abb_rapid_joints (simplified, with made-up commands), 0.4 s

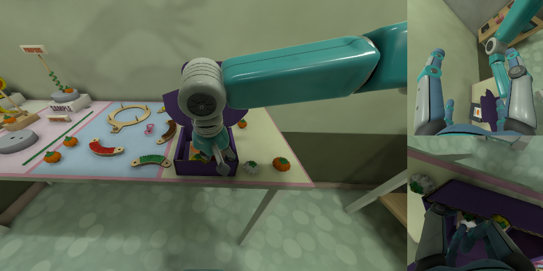R joints 64 15 -82 88 50 -87 30, 414 -26 811, 24 -14 -96, 52 86 1, 27, tips 0 -33 123, -17 0 79, 0 8 124, -32 0 123. L joints 69 44 -30 134 -105 61 -60, 342 -7 1260, 26 -89 -38, -96 -28 1, 126, tips 0 73 123, 73 0 123, 0 -73 123, -73 0 123. Torso joints 493. Base. Head 0 40. Camera 161 0 1096, 76 0 -64, 0 -100 0
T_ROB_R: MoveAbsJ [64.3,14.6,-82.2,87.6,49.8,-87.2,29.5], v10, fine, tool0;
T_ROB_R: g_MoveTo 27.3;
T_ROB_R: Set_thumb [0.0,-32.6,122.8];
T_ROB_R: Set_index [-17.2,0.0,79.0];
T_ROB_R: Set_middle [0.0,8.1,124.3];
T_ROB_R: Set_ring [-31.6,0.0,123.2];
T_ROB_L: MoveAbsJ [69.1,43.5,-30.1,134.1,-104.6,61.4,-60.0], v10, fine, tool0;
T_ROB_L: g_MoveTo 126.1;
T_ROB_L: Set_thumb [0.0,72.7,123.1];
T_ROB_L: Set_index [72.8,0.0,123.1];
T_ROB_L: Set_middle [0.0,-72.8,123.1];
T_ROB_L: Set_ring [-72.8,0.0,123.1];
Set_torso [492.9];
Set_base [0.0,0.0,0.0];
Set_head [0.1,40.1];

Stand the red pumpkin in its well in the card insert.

T_ROB_R: g_MoveTo 47.7;
T_ROB_R: Set_thumb [0.0,-47.7,121.9];
T_ROB_R: Set_index [-17.0,0.0,79.0];
T_ROB_R: Set_middle [0.0,15.1,124.3];
T_ROB_R: Set_ring [-31.5,0.0,123.3];
Set_base [-0.2,0.0,0.0];
Set_head [0.1,40.0];
